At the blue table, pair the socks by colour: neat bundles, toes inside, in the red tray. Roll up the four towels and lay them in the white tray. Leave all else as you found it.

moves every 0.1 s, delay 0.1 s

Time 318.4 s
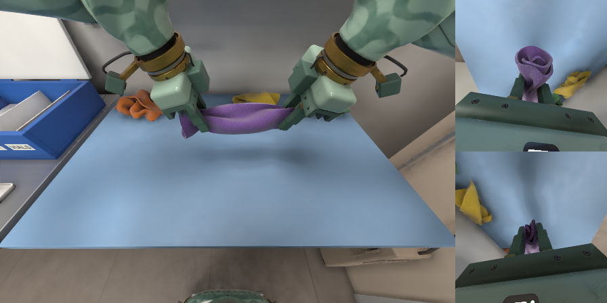C550 R533560317473593523500524403023e614529284 L491560317529594516499483599024e408500282 E500550

hold
R500499499
R500496499e500497499 L500496499501500500500e499499500
R500491499e499492497 L500491499e499497499
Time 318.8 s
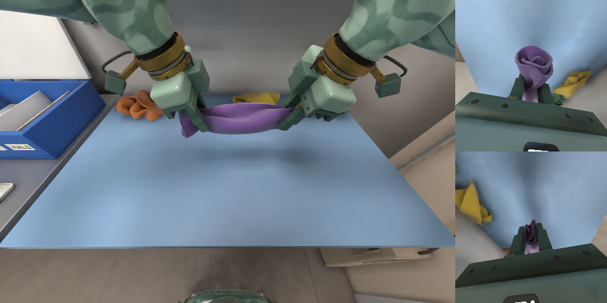C550 R533560317473593523500524403023e613529284 L491560317529594516499483599024e408500282 E500550

R500486498501500500500e499487495 L500486498e499493498
R500483498e499483494 L499483498e500490497
R500479499e498480493 L500479499e500487496
R500476499e498477492 L500476499e501484495
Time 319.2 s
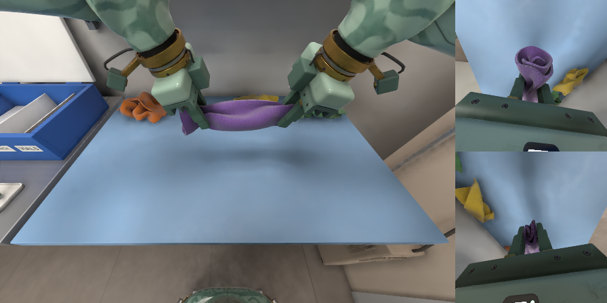C550 R533559319473593524500525403023e613528284 L491559318529594517499482598024e408501283 E500550

R500472499e497474492 L500473499501500500500e502481494
R500474498501500500500e498475492 L500474498e502481494
R500478499e498477492 L500478499e502482494
R501480500e498479493 L500480500e502482495
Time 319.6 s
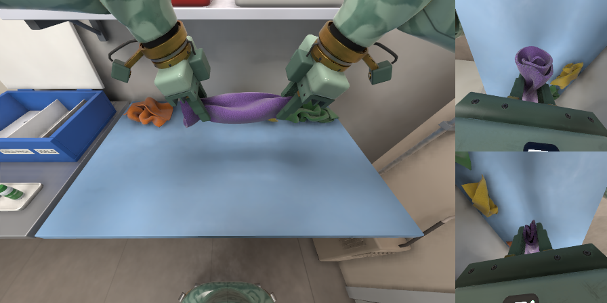C550 R532558324472593524500525403023e612528287 L491558324529594518499482598024e408504287 E500550

R501477500e498477493 L500478500e503481495
R500477499e498476493 L500477499e502481494
R500482499e498480494 L500481498e502483495
R500481500e498480495 L500482499e502483496
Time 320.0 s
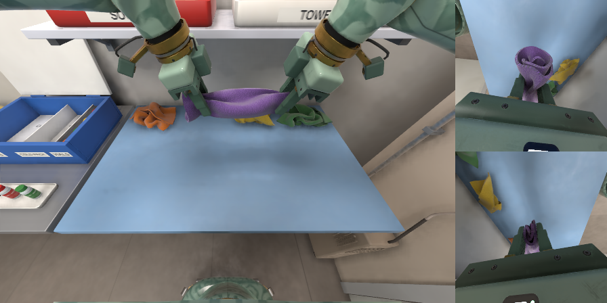C550 R533558329472593525500526403023e611527288 L491558329529594518499482598024e409506289 E500550

R500478500e497477494 L500478500e502481495
R500477499e497476494 L500477499e502480495
R500478498e498477494 L500477499e502480495
R500478499e497476494 L500477500e503480495
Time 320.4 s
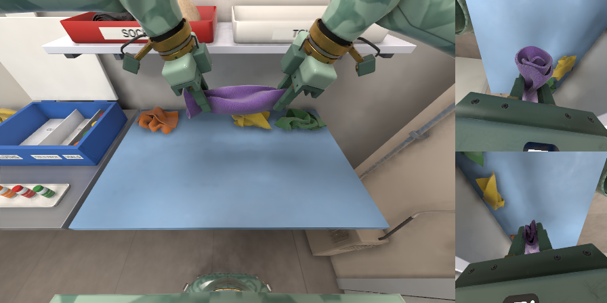C550 R533559333473593524500526403023e610526290 L491559332529594518499482598024e410506290 E500550

R500478500e497477494 L500478500e503480495
R500477500e497477495 L500478500e503480495
R500480500e498479495 L500480499e502482496
R500480499e498478495 L500480499e502482496
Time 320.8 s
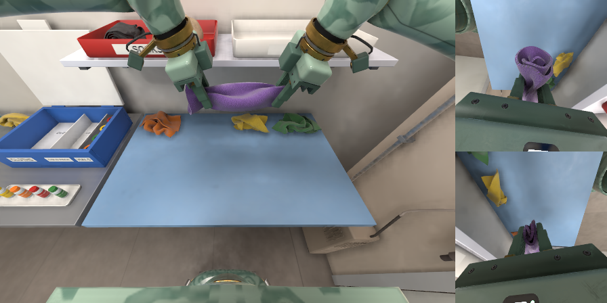C550 R533559337473593525500526403023e609527292 L491559337529594518499482598024e411508293 E500550

R500480499e498479495 L500480500e502482496
R500480499e497480496 L500480500e502482496
R500480500e497479496 L500479500e502482496
R500480500e497479496 L500480500e502482497
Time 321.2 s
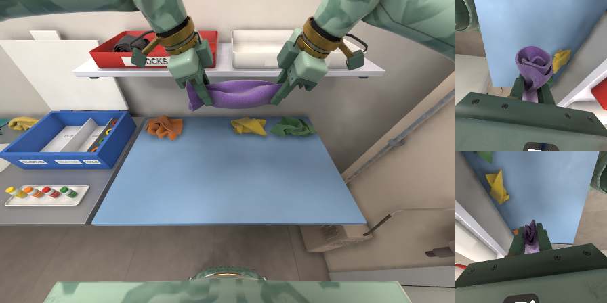C550 R532559341472593524500526403023e608527293 L491559341529594518499482598024e412509295 E500550

R501480500500500500500e498479496 L500480499e502482497
R500479500e498478496 L500479499e502481497
R500478500e497477496 L500478499e502480497
R500477500e497476496 L500478500e502479497
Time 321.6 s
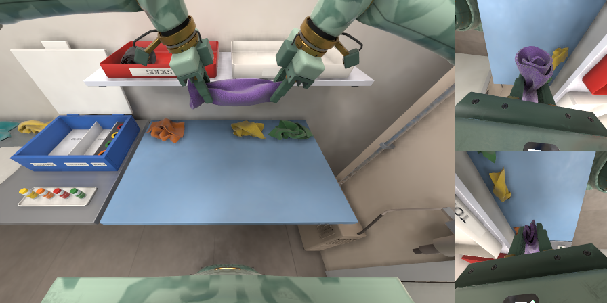C550 R533560344473593524500525403023e607526294 L491559344529594518499482598024e413510297 E500550

R500478499e498476496 L500478500e503480497
R500481499e498479497 L499480500500500500500e502482498
R500481500e498480497 L499481500e502483498
R500482500500500500500e498481498 L500483500e502484498
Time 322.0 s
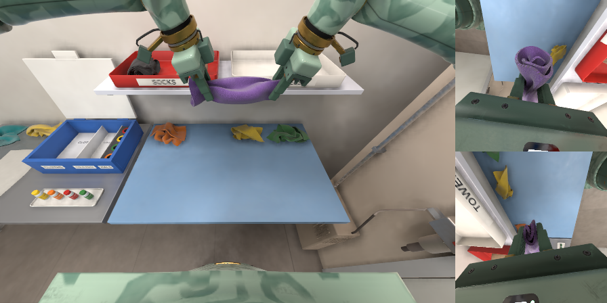C550 R532560347473593524500525403023e606526296 L491560347529594518499482598024e414511298 E500550

R500485500e499483498 L500486500e501486499
R500489500e499486498 L500489500500501500500e501489500
R500494500500500500500e499490499 L500493500
Re499496500 L500498499
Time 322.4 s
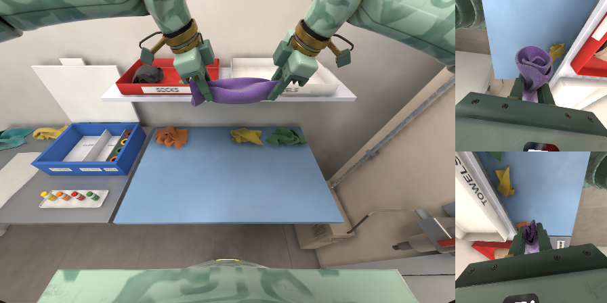C550 R532561349473593524500525403023e606526296 L491561349529594518499482598024e415512299 E500550

hold
hold
hold
hold
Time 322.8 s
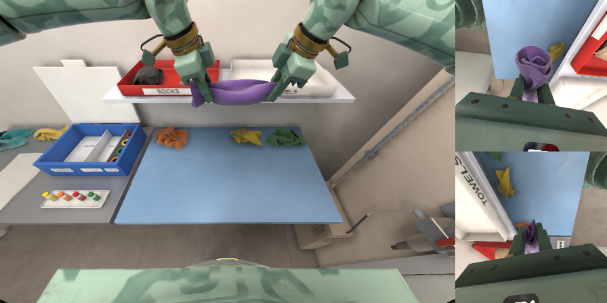C550 R532562349473593524500525403023e605526297 L491562349529594517500482598024e415513300 E500550

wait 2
B501498500
B504494500
B509489500
B514484500
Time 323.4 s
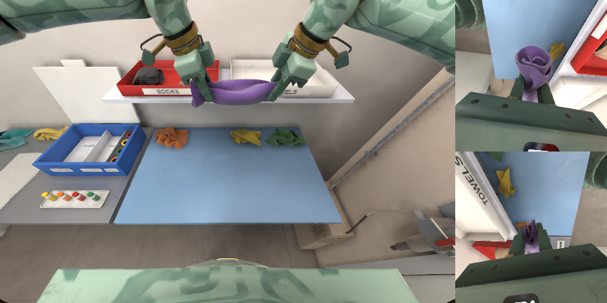C550 R533562349473593524500525403023e606526297 L491562349529594517500482598024e415513300 E500550

B518479500
B521475500
B523472500
R501499499 B523471500
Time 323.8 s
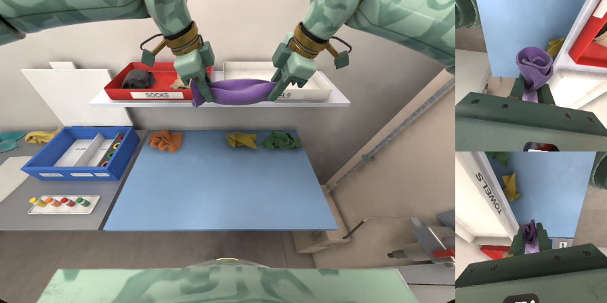C550 R532562349473593524500525403023e606526297 L491562349529594517500482598024e415513300 E500550

B523472500
B522474500
B520477500
B516481500
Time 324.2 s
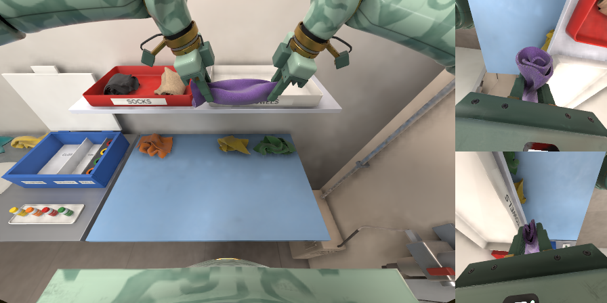C550 R532562349473593524500525403023e605526297 L491562349529594517500482598024e414513300 E500550

B511486500
B506492500
hold
hold
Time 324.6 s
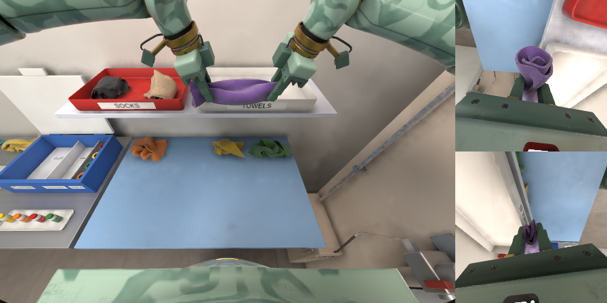C550 R532562349472593524500525403023e605526296 L491562349529594517500482598024e414513299 E500550

hold
hold
hold
hold
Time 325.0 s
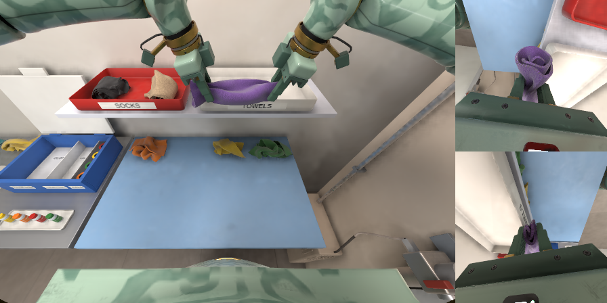C550 R533562349473593524500525403023e606526297 L491562349529594517500482598024e415513300 E500550

hold
R504499515 L505499515502500499500
R510498531 L510498531504500498500
R513499539499499501500 L513499539504500498500
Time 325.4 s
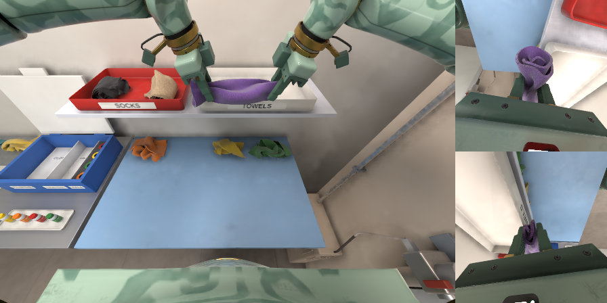C550 R533562352473593524500525403023e605526298 L491562351529594518500481598024e416513301 E500550

R513499539500499501500 L513499539505501497500
R511501537502500500500 L513500538505501497500
R511503537504500500500 L512502537505500497500
R512505538504500499500 L513505538505500497500
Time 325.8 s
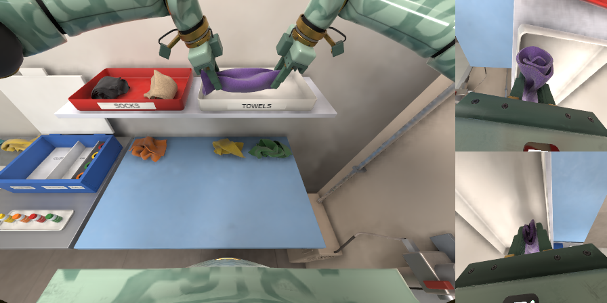C550 R538562366471593523501524403023e598526300 L496562365532592522500477597024e426517305 E500550

R512507537504501499500 L512506538505501498500
R507512528504501500500 L508512529504501499500
R502517519504500500500 L503517519504500499500
R500520513504500500500 L500520514
